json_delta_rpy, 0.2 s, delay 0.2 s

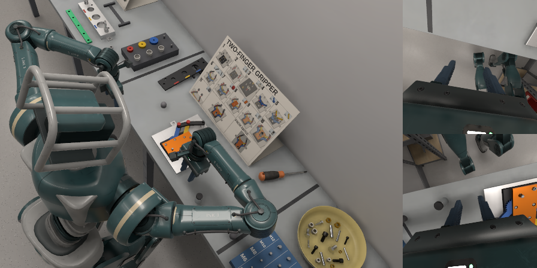R 308 -177 872, -18 5 -98, 26 97 0, 37. L 325 225 907, 0 0 -100, -26 -97 0, 65. Base. Camera -166 -463 1995, 47 27 -84, 65 -75 13

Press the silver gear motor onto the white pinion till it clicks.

{"right": {"position": {"x": -8.4, "y": -24.6, "z": -1.0}, "rotation": {"roll": 0.3, "pitch": 1.8, "yaw": -0.2}}}
